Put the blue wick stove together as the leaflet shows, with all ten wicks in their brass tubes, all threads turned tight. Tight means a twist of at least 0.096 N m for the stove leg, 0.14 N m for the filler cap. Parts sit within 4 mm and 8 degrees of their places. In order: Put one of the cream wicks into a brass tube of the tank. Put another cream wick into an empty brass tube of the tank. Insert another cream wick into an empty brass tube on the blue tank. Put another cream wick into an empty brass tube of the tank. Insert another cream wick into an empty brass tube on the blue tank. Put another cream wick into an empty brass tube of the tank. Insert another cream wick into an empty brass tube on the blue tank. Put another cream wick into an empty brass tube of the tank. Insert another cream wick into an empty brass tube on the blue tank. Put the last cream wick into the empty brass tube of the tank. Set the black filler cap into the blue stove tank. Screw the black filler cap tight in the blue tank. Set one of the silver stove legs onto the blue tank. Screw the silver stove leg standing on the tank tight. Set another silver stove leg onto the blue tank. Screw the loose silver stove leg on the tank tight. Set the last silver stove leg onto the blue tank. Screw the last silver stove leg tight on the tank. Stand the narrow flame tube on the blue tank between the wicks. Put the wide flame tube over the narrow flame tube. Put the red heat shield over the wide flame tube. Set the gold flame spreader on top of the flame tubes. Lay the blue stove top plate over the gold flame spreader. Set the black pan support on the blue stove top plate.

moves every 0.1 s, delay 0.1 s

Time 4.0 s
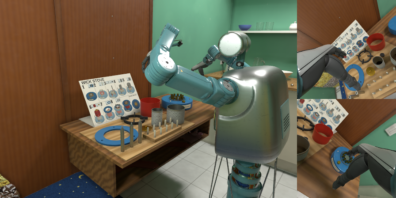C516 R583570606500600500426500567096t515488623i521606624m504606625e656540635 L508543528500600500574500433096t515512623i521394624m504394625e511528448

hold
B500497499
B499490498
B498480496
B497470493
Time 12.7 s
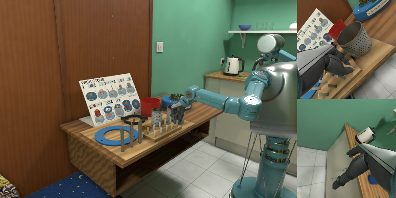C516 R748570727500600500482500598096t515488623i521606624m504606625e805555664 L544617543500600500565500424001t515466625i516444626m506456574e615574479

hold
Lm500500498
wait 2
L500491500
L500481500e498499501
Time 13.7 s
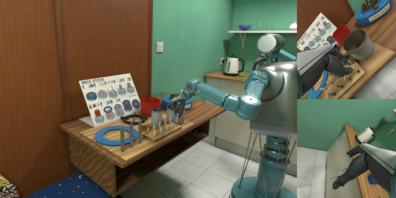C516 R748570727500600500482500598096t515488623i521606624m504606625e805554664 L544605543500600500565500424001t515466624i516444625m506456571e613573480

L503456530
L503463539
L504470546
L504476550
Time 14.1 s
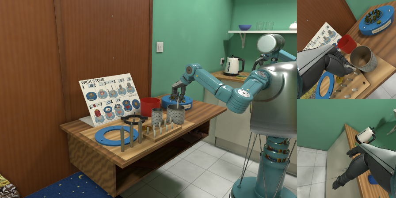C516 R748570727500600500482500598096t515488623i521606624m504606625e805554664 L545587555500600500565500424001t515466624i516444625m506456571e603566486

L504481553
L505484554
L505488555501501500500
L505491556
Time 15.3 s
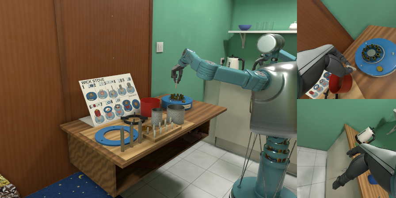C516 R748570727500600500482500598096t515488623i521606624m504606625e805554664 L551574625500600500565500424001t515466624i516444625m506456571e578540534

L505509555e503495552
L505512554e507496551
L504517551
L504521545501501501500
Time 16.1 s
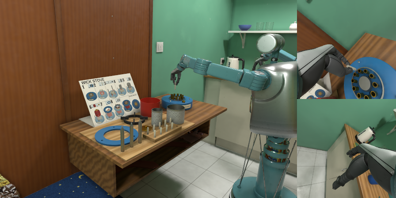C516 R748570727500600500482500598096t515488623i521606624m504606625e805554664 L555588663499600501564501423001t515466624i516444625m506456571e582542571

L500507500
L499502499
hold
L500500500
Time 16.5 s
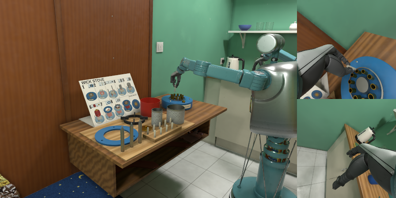C516 R748570727500600500482500598096t515488623i521606624m504606625e805554664 L555592663499600501564502423001t515466624i516444625m506456571e582544572

hold
hold
hold
L499503499
L499507498
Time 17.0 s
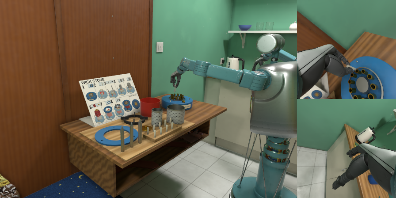C516 R748570727500600500482500598096t515488623i521606624m504606625e805554664 L555592663499600501564502423001t515466624i516444625m506456571e582544572

L499510498
L500512499
L500515501
L499517502i500501500e500506503
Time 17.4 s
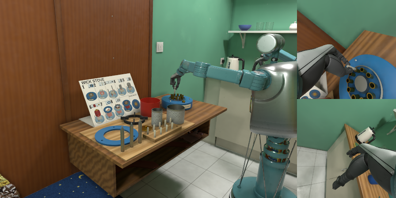C516 R748570727500600500482500598096t515488623i521606624m504606625e805554664 L555597663499600501564502423001t515466624i516444625m506456571e581546571

L499516501t500499500e500504502
L499513501t500501500i500499500
L499507500t500502500
Lt500502500i500498500
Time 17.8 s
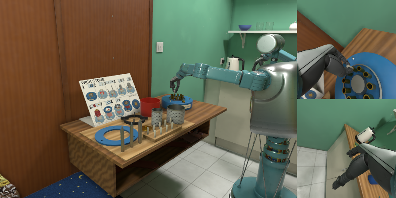C516 R748570727500600500482500598096t515488623i521606624m504606625e805555664 L554603663499600501564502423002t515467624i516443626m506456571e581548572

L500500500t500503500i499497500
Li499496500m500500501
Lt500501500i499496500m500500502
Lm500500502
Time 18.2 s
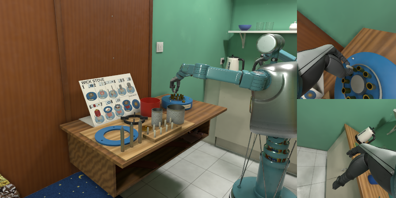C516 R748570727500600500482500598096t515488623i521606624m504606625e805555664 L554603663499600501564502423007t515470624i516440625m506456571e581548572

Lt501499500i500498500m500500502
hold
Lt500499500
hold
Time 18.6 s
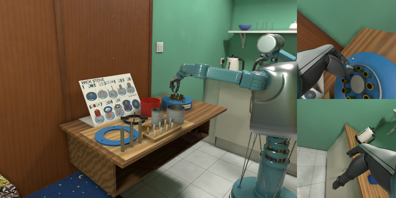C516 R748570727500600500482500598096t515488623i521606624m504606625e805555664 L554603663499600501564502423007t515469624i516438625m506456574e581548572

hold
hold
L500491500
L500482499t500503500i499497500
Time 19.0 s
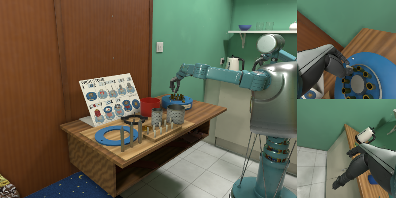C516 R748570727500600500482500598096t515488623i521606624m504606625e805555664 L554603663499600501564502423007t515469624i516438625m506456574e581548572

L499474496500498500500
L498472490500496500500
L496474476500494500500i500498500
L493479462500493500500e492486466
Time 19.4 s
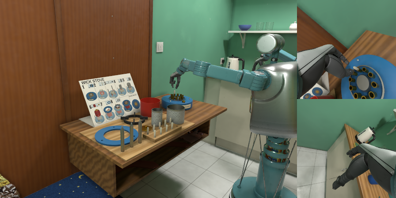C516 R748570727500600500482500598096t515488623i521606624m504606625e805555664 L554592660499600501567502426011t515471624i515436625m506456574e581544570

L492483452499493499500i500499500e492488457
L492486448499494499500
L491489446499495499500
L490491445500495500500
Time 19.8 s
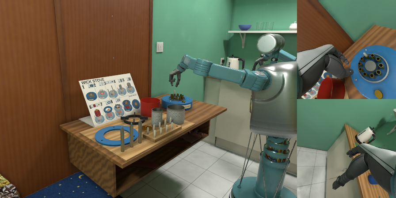C516 R748570727500600500482500598096t515488623i521606624m504606625e805554664 L550585640499600501574502433011t515471624i515435625m506456574e578540552

L491493445500495500500
L491494445499495499500
L491496445499496499500
L491498445499496500500
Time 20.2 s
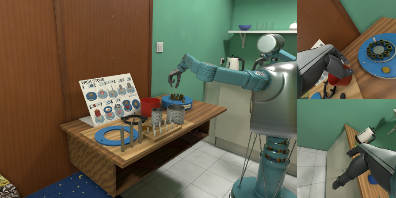C516 R748570727500600500482500598096t515488623i521606624m504606625e805554664 L546582616499600501579501438011t515471624i515435625m506456574e578542531

L491500445499496500500
L490501445499496499500
L490504445500495499500
L491507446500495500500
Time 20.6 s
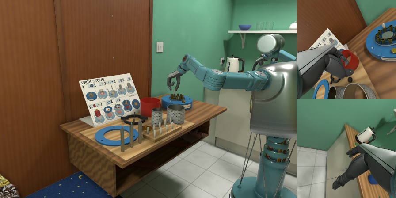C516 R748570727500600500482500598096t515488623i521606624m504606625e805554664 L542582593499600501582501443011t515471624i515435625m506456574e583549512

L491510446499495500500
L491513447499495499500
L491518448499495499500e524521472
L492523451500494500500e525523475
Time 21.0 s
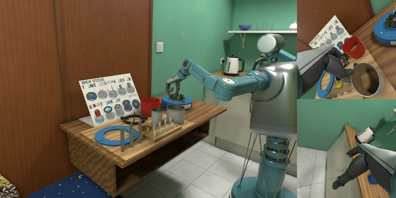C516 R748570727500600500482500598096t515488623i521606624m504606625e805554664 L538587570500600500586500449011t515471624i515435625m506456574e592557497

L493531458500494500500e523520479
L494535467499494500500e520513483
L496536478499495500500e514508489
L498532489500496500500e509507494
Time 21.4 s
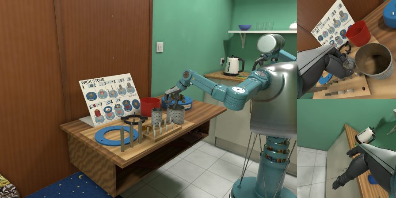C516 R748570727500600500482500598096t515488623i521606624m504606625e805554664 L536600553500600500590500457011t515471624i515435625m506456574e601565487

L499524495
L500515498500499500500
L500508500
hold
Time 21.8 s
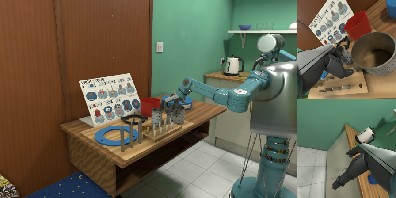C516 R748570727500600500482500598096t515488623i521606624m504606625e805554664 L535609551500600500591500459011t515471624i515435625m506456574e604567485

hold
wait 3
L500505499
L500510499
L499514499
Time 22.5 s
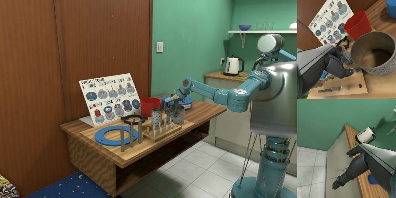C516 R748570727500600500482500598096t515488623i521606624m504606625e805554664 L535610551500600500591500459011t515471624i515435625m506456574e604567485

L499515499t500497500i500502500
L500512500t500495500i500504500
L500508500t500495500i500504500
L500504500t500495500i500505500
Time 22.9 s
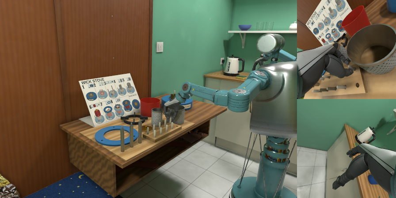C516 R748570727500600500482500598096t515488623i521606624m504606625e805554664 L535616551500600500591500460008t515469624i515437625m506456574e604567485

Lt500496500i500505500
Lt500496500i501505500
Lt500495500i501505500
Lt500497499i500503499
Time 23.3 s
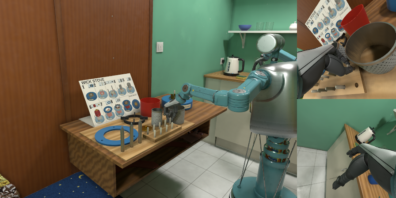C516 R748570727500600500482500598096t515488623i521606624m504606625e805554664 L535617551500600500591500459001t515464625i516442626m506456574e604567485

Lm500500498
hold
Lm500500497
hold
hold
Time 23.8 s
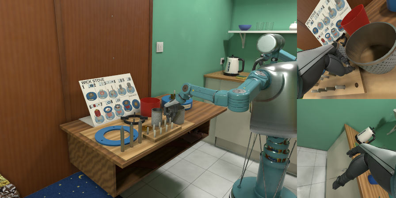C516 R748570727500600500482500598096t515488623i521606624m504606625e805554664 L535617551500600500591500459000t515464624i516442626m506456571e604567485

L500492500
L500482500
L501471500
L500463501e497499502
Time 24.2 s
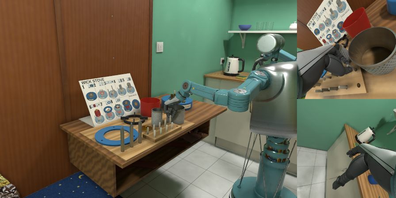C516 R748570727500600500482500598096t515488623i521606624m504606625e805554664 L535612551500600500591500460000t515464624i516442626m506456571e604566485

L500457503e493500506
L501454507
L502455517500501500500
L504459528
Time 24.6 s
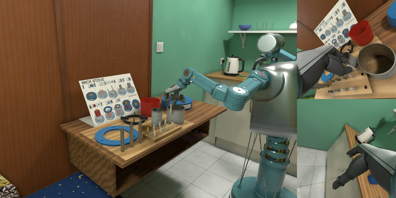C516 R748570727500600500482500598096t515488623i521606624m504606625e805554664 L535593553500600500591500459000t515464624i516442626m506456571e602565487

L505464539500501500500
L506471544500502500500
L506478548
L506483551500501500500
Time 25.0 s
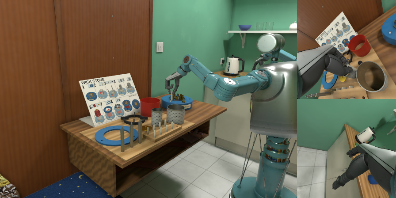C516 R748570727500600500482500598096t515488623i521606624m504606625e805554664 L538579570500600500590500457000t515464624i516442626m506456571e592557496

L507487552500501501500
L507490553
L507493553500501500500
L507495554501502500500
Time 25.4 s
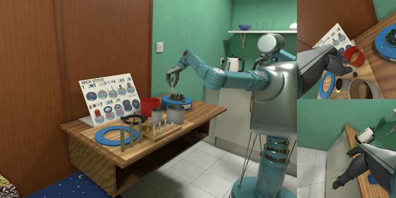C516 R748570727500600500482500598096t515488623i521606624m504606625e805554664 L540574592499600500590500456000t515464624i516442626m506456571e583547511

L507497554e490482543
L507499553e493482543
L507501553500501501500
L507504554
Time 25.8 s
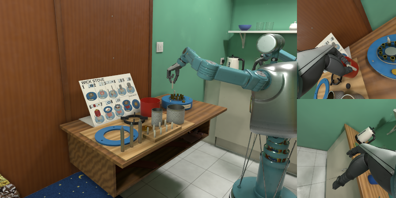C516 R748570727500600500482500598096t515488623i521606624m504606625e805554664 L543573615499600500589501455000t515464624i516442626m506456571e578540530

L507506553
L507509553501501500500
L507512552501502501500
L507514551501502501500
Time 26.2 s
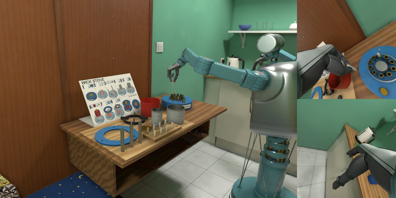C516 R748570727500600500482500598096t515488623i521606624m504606625e805554664 L547576638499600500588501453000t515464624i516442626m506456571e578537551

L506518547
L505522541500502501500e511506538
L504526528
L502526515501501500500
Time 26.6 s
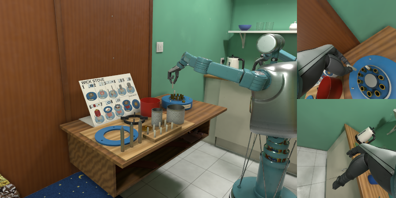C516 R748570727500600500482500598096t515488623i521606624m504606625e805554664 L549584657498600500587501451000t515464624i516442626m506456571e582539570

L500521506501501500500
L500514501
L500507500
hold
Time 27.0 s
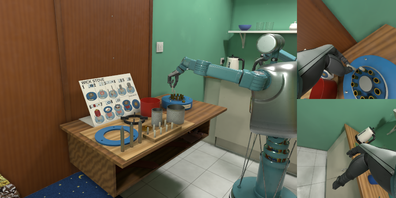C516 R748570727500600500482500598096t515488623i521606624m504606625e805554664 L549592659498600501587502450000t515464624i516442626m506456571e583543574

hold
hold
Lt501498499
hold
hold
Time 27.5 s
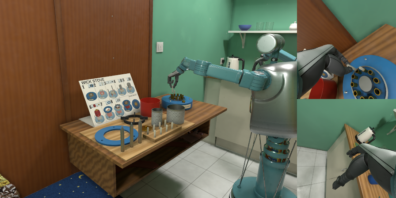C516 R748570727500600500482500598096t515488623i521606624m504606625e805554664 L549592659498600501587502450000t515464624i516442625m506456571e583543574

hold
L499503498
L498507497
L499510498
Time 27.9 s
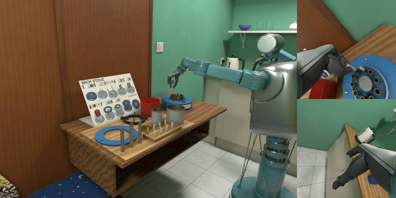C516 R748570727500600500482500598096t515488623i521606624m504606625e805554664 L549593659498600501587502450000t515464624i516442625m506456571e582544573

L500511499
L500514499
L500517499i500501500
L500516500t500499500
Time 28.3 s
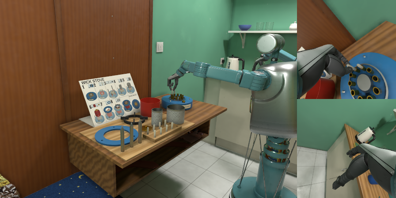C516 R748570727500600500482500598096t515488623i521606624m504606625e805554664 L549598658498600501587502450000t515464624i516442625m506456571e582546573

L500513500t500501500i500499500
L500507500t500502500
Lt500502500i500498500
Lt500503500i499497500
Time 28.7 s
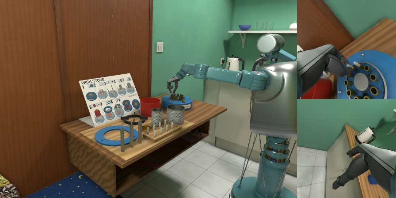C516 R748570727500600500482500598096t515488623i521606624m504606625e805554664 L549603658498600501587502450002t515466624i516442626m506456571e581549573

Lt500502500i499497500m500500501
Lm500500502
Li500498500
Lm500500502
Lt500501500
hold
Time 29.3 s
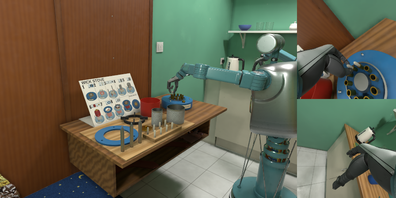C516 R748570727500600500482500598096t515488623i521606624m504606625e805554664 L549603658498600501587502450006t515468624i515438626m506456573e581549573

hold
L500492500
L500483499t500503500i500497500e501489499
L500476496500499500500
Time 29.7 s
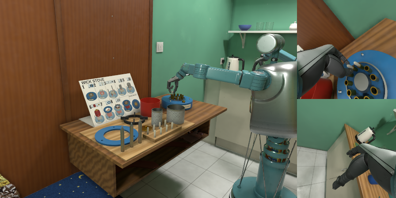C516 R748570727500600500482500598096t515488623i521606624m504606625e805554664 L549602658498600501587502450007t515469624i516438626m506456574e581548573

L499475491500498500500
L498479479500497500500
L496485466500496500500
L495490455500496499500
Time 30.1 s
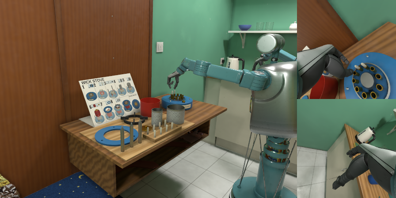C516 R748570727500600500482500598096t515488623i521606624m504606625e805554664 L549592654498600501588502452011t515471624i516435626m506456574e581543568

L494493449499497499500
L494496447499497500500e494498450
L494497447500497500500
L495499447500498499500
